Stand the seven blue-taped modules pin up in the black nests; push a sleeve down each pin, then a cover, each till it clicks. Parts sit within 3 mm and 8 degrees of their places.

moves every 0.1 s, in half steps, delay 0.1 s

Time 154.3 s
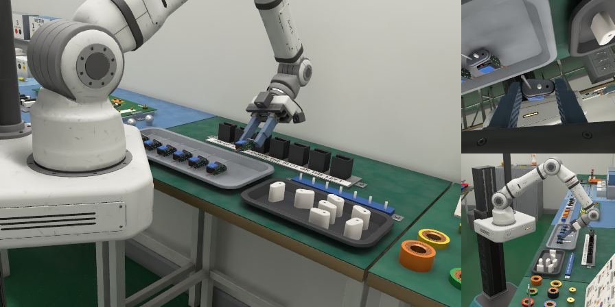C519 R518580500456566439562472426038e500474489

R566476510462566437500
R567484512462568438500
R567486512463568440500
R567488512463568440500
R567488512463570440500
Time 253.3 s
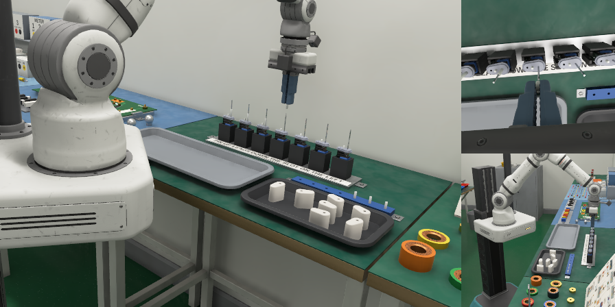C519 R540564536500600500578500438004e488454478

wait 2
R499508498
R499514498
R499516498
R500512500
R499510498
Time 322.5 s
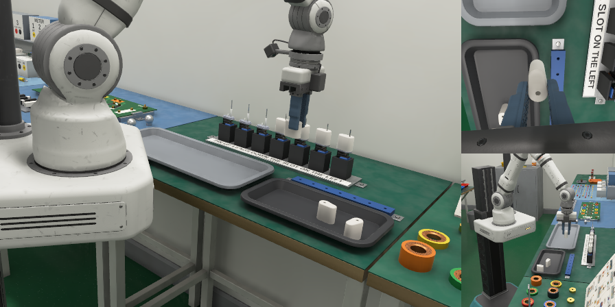C519 R541566489500600500556500583020e486442454

R474478616503502501500
R474482616503502501500
R475488615
R475492618500504500500
R474498616
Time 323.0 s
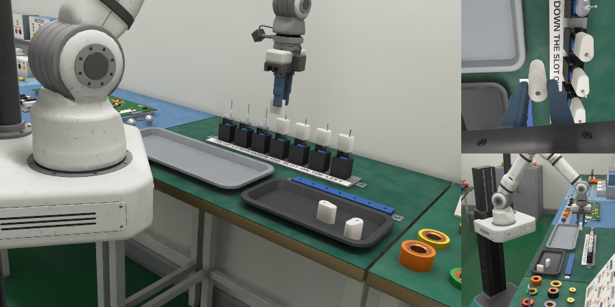C519 R533561522500600500558500581020e483445467

R476500608
R481504592503502501500
R487508564
R494512535
R498508513
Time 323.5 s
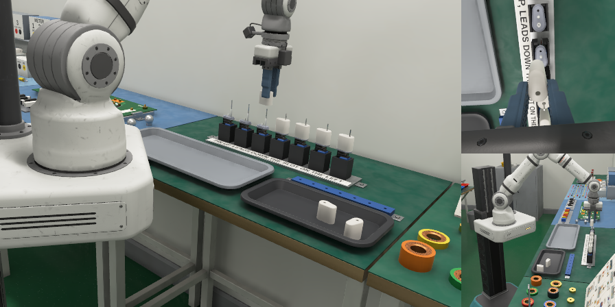C519 R528562544499600500560500580020e482453480

hold
hold
R502514499
R502530499500498500500
R502544499
R500546500
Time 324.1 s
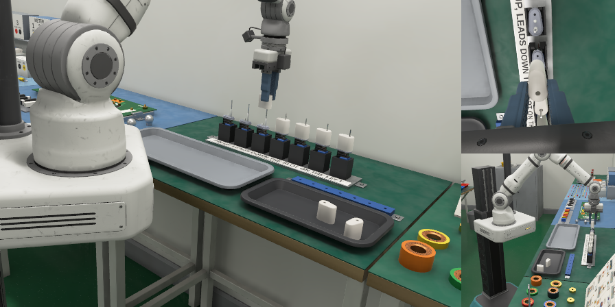C519 R529566545499600501560500580020e483455483

R500542500
R500534500
R500528500
R499524498
R500522500
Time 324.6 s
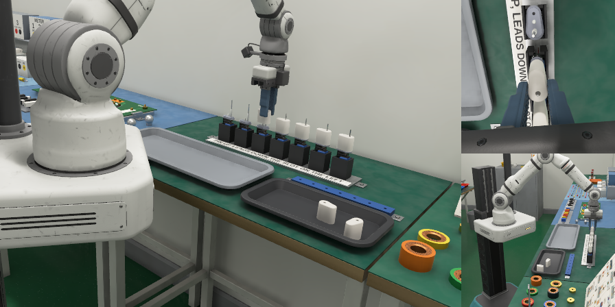C519 R529576545499600501560500580020e486459486

R500520500
R500514500
hold
hold
R499508498
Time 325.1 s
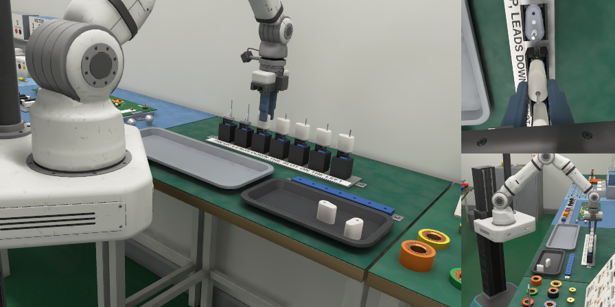C519 R529578545500600501560499580020e487460487

R499504498500500500510
R499502498
R500502500
hold
hold
hold
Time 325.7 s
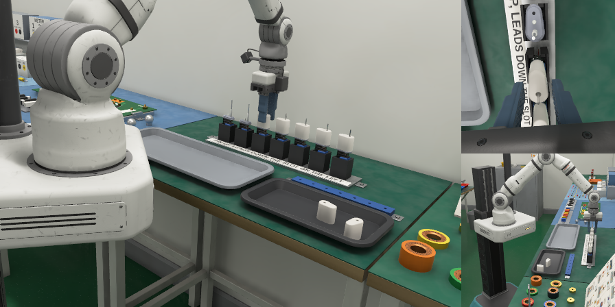C519 R529578545500600501560499580030e487460487

R500480500
R499458498
R502424495
R503406485
R513420452500502500500
R523454415498506501500
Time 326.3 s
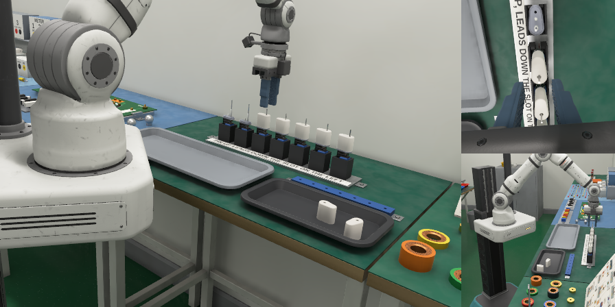C519 R529568545500600501560499580030e483454482

R529484389498508501500
R531496384500508500500
R530502382500506500500
R531506384497506499500
R531514384497508499500
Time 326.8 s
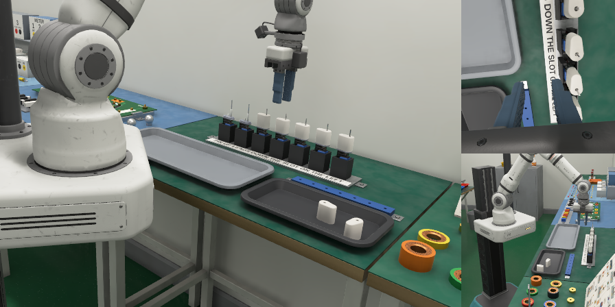C519 R536560518500600501564499577030e483445466

R530524386500508500500
R530532386500508500500
R529540389498506501500
R527548395497506499500
R528554396499508498500
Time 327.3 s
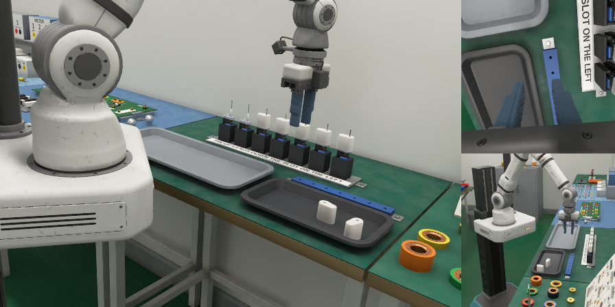C519 R543566489499600501569500573030e487442454

R527558397499508498500
R527558397500506500500
R526560400500506500500
R525558407499506498500
R518548432497504499500
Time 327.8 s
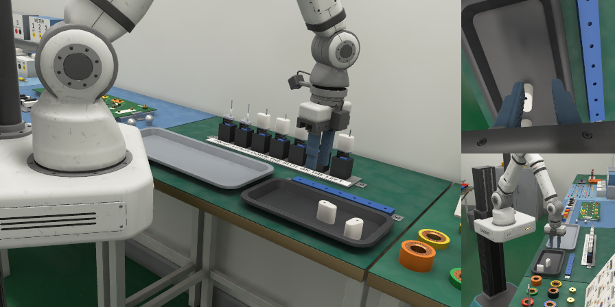C519 R550581463500600501573500569030e499447446

R511534458
R506518481
R502508495500502500500
hold
hold
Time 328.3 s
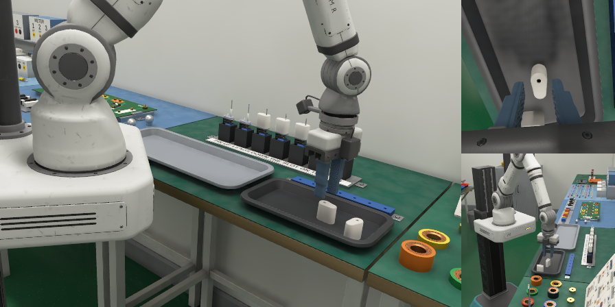C519 R553589453500600500574500567030e506451442

hold
R500510500
R498522501
R500532500
R500532500
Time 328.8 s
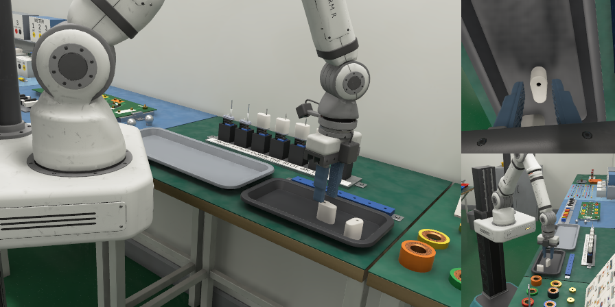C519 R553592453500600500575500567030e507452442

R500524500
R498516501
R500508500
hold
hold
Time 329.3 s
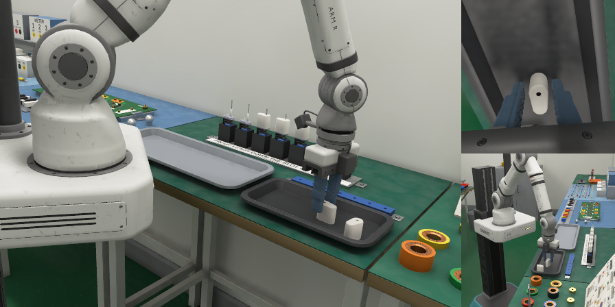C519 R553597453500600500575500567030e511456443

R500500500500500500484
hold
hold
hold
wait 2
R497488499
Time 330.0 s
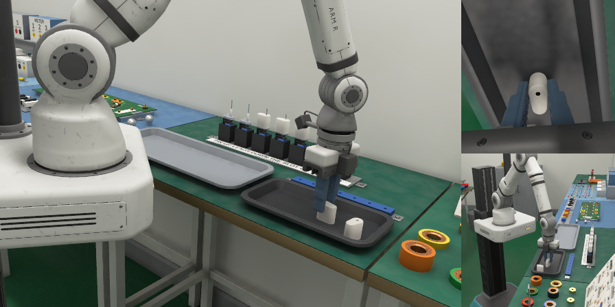C519 R553597453500600500575500567020e511456443

R498470501
R497440504500504500500
R496418514500510500500
R486414542500534500500
R473426573500560500500
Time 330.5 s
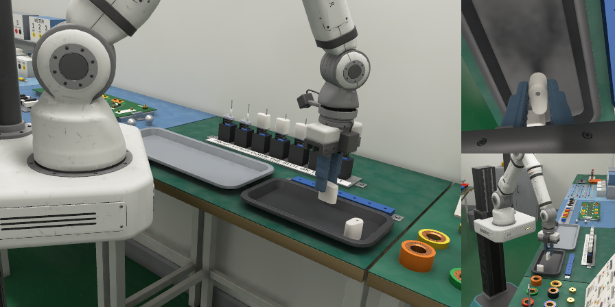C519 R553584455500600500578500563020e504450442

R465444596498580501500
R461456605498588501500
R461464609500594500500
R462468611500594500500
R461472609500594500500
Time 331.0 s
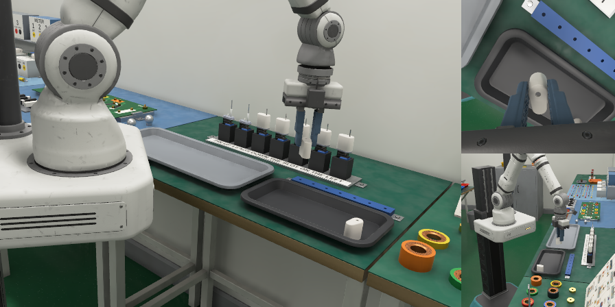C519 R544571480501600500600499495020e490443450

R459476610500596500500
R460476612502596499500
R460476612502596499500
R460478612500596500500
R460480612500596500500
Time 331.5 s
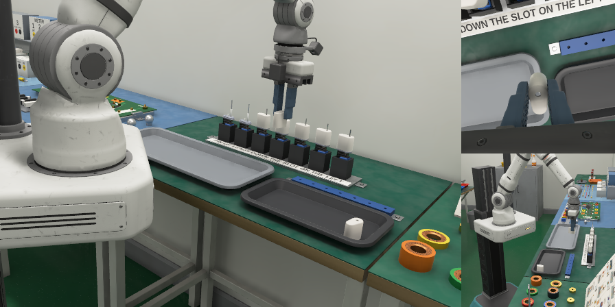C519 R533565508501600500564499423020e483443461

R461482614500596500500
R460484612502596499500
R458492613502598499500
R460498612502596499500
R462502607500590500500
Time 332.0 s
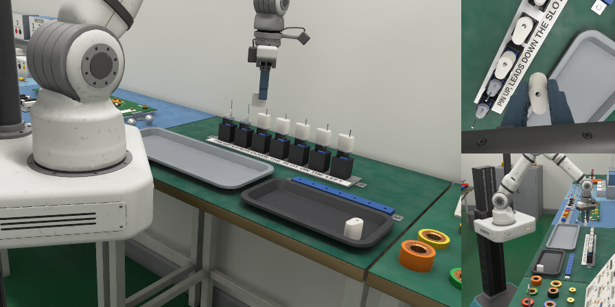C519 R523561537501600499486499401020e479447474

R467504595500580500500
R476508565502558499500
R487512534502534499500
R495508512
R500504504
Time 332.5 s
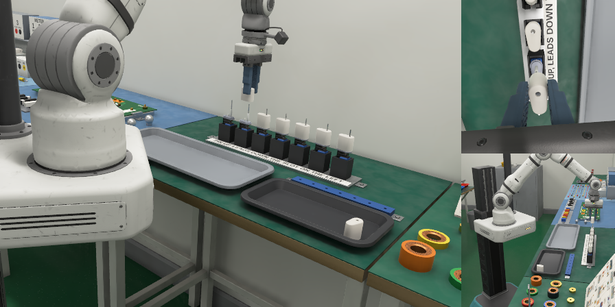C519 R517563554500600499439500421020e477455486

hold
hold
hold
R499512498499502498500
R500526500498502496500
R500540500
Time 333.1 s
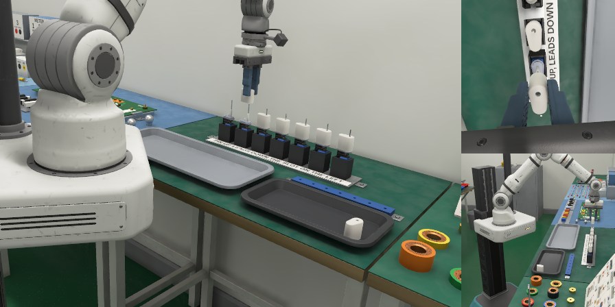C519 R517565554501600499438500422020e477455487

R500546500
R500542500
R500534500
R500528500
R500524500
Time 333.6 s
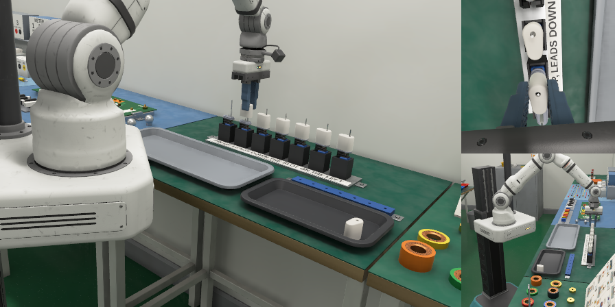C519 R517575555502600499438500421020e479459491

R500522500
R499522498
R499514498
hold
hold
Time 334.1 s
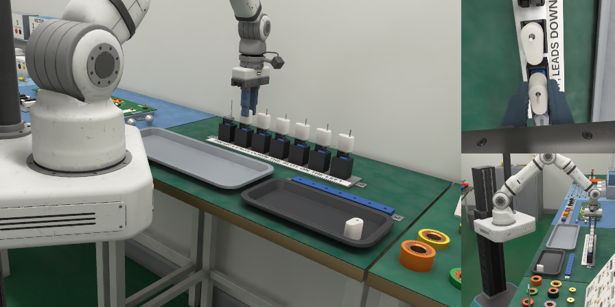C519 R517578555502600499438501421020e480461492

R500506500
R500504500500500500510
hold
hold
R500500500
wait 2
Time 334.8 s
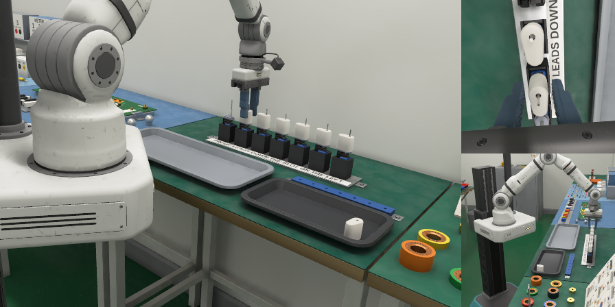C519 R517579555502600499438501421030e480462492

hold
R500488500
R500472500
R499444498
R502426492500498500500
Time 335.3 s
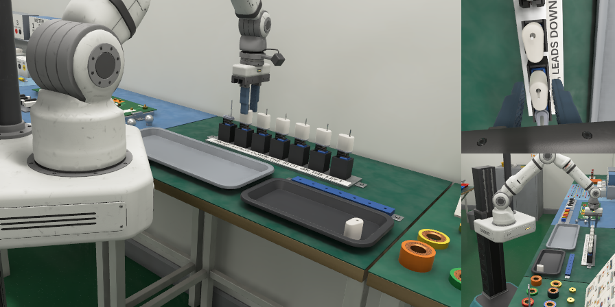C519 R517575555502600499438501421030e479460491

R514420463500488500500
R530434429498476501500
R540460401498470501500
R544484392498466501500
R544496388498464501500
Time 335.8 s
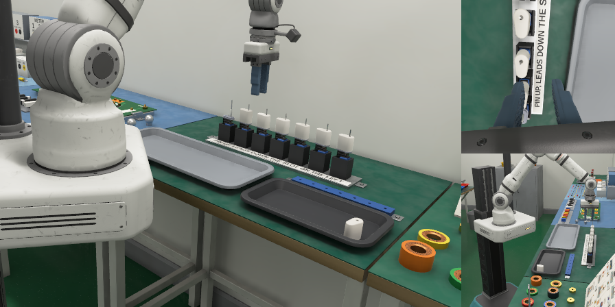C519 R523560540502600499452500412030e478450479

R545500390498464501500
R545510390501464502500
R543522391501464502500
R543530391498466501500
R544532392498466501500
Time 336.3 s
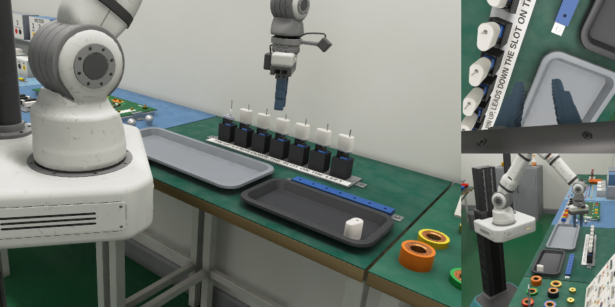C519 R534563511501600500481500402030e482444465

R544532392500466500500
R544534392500466500500
R543534393500464500500
R544534395498464501500
R543534393498466501500
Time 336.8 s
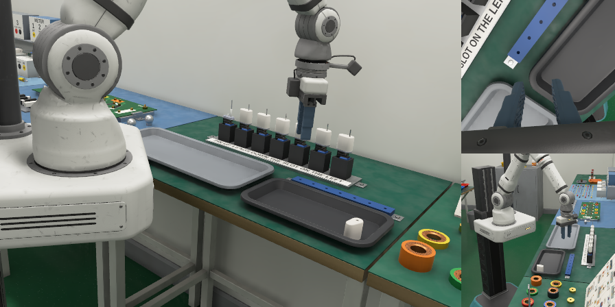C519 R546571484500600500512500401030e490444455

R543534393500466500500
R543534393500466500500
R544534395500466500500
R545536394499466498500
R544536395499466498500
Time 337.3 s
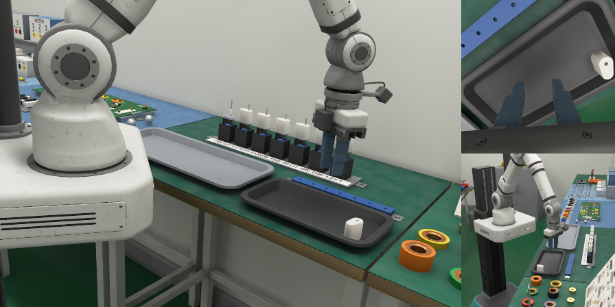C519 R557580457500600500540500408030e500447444

R539534404500468500500
R534530419500472500500
R523524445500482500500
R512518471497490499500
R503510489
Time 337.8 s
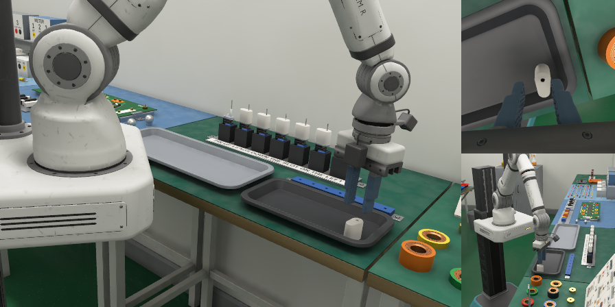C519 R565588437500600501560501420030e510454433

hold
R500500500500500500500
hold
hold
R500512500
R500524500
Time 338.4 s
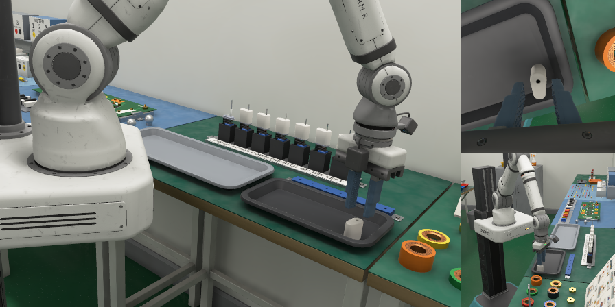C519 R565589436500600500561500420030e511455432

R500532500
R500532500
R500526500
R500518500
hold
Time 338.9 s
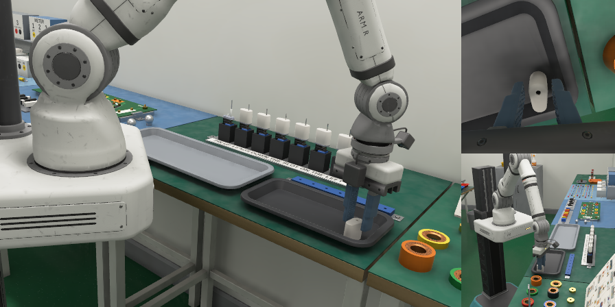C519 R565596436500600500561500420030e515459433

hold
hold
R500500500500500500484
hold
hold
R500500500
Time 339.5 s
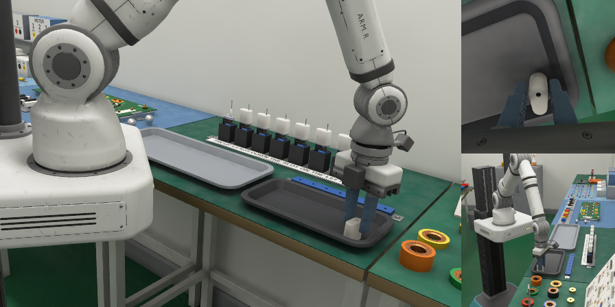C519 R565597436500600500561500420021e516459433

hold
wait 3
R500480500
R499456503
R491426514500504500500
R483412532500510500500
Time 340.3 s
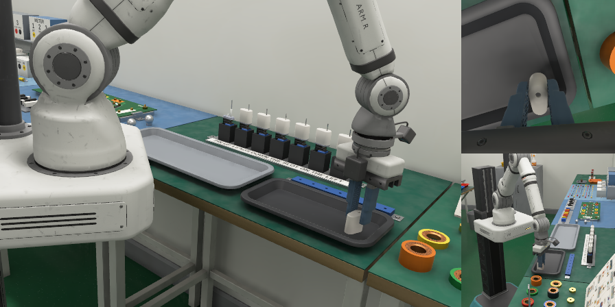C519 R565591437500600500560500420020e514457433

R471420561500518500500
R459440585500526500500
R453458602500530500500
R450466606501530502500
R448470607501532502500
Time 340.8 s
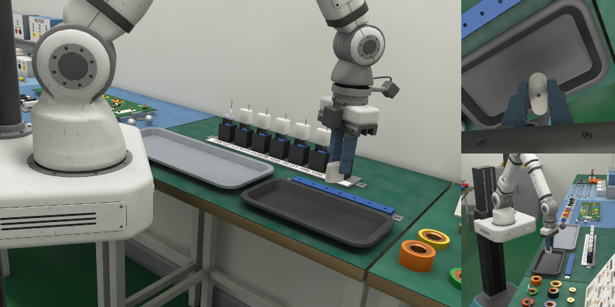C519 R556575456501600499544499410020e499446440

R448474607501532502500
R448478607500532500500
R448480607500532500500
R449480609500532500500
R449480609501532502500
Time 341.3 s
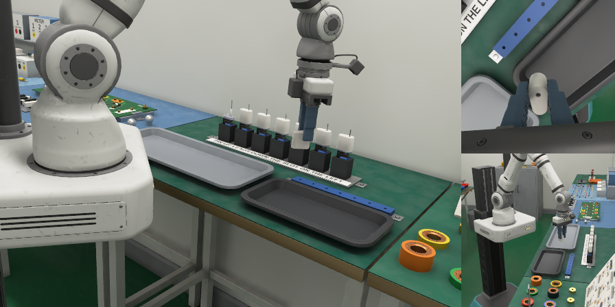C519 R543569483500600499517499401020e489442451

R449480609501532502500
R449482609502532499500
R449482609502532499500
R449482609500532500500
R450484606501532502500
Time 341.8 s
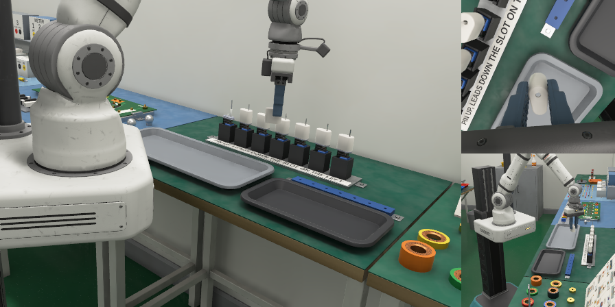C519 R530564510500600499489499401020e481442462

R449486609500532500500
R449490609500534500500
R448492610500534500500
R449498609503532501500
R449500609502532499500
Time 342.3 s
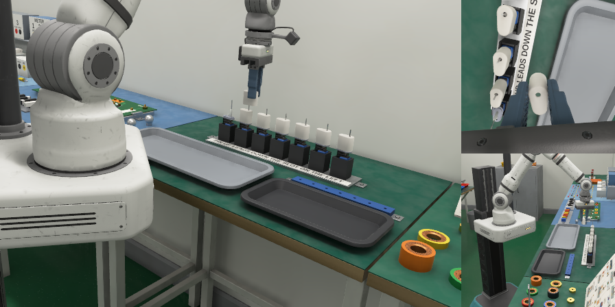C519 R517561538500600499461499408020e476447475

R448502610500532500500
R450502606500530500500
R462508582500524500500
R477512551502516499500
R489510522503508501500
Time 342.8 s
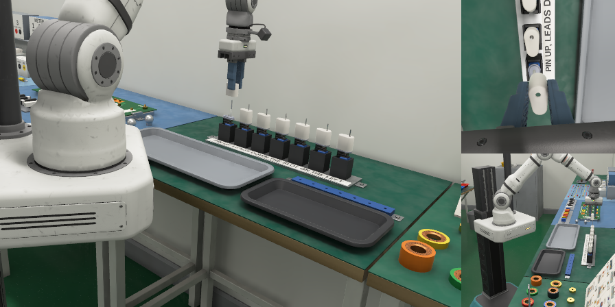C519 R505562563500600499440499420020e472455490

hold
hold
hold
hold
R503512501499500498500
R503526501
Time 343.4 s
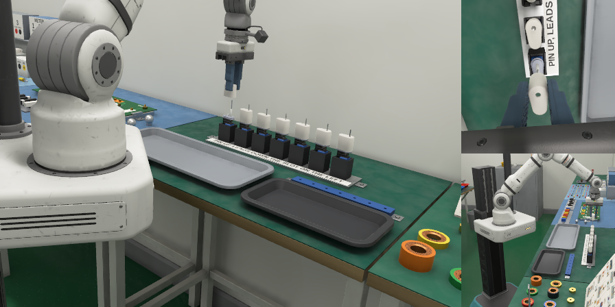C519 R505563564499600500438500421020e472457491

R502542499499502498500
R500548500
R499544498
R500534500
R499528498
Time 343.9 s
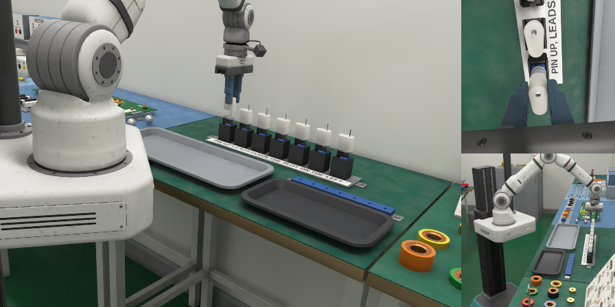C519 R505573564501600499438500422020e473461495

R500524500
R500522500
R500520500
R500514500
hold
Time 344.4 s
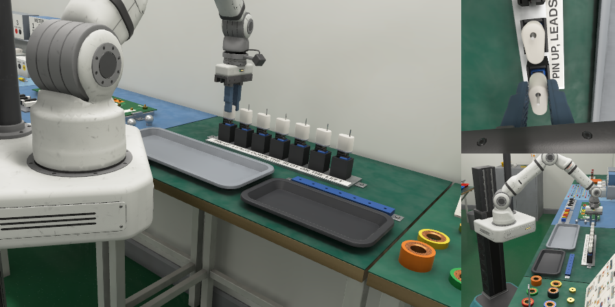C519 R505578564501600500438500422020e474463497

R500510500
hold
hold
R500506500
R500504500500500500510
R500502500
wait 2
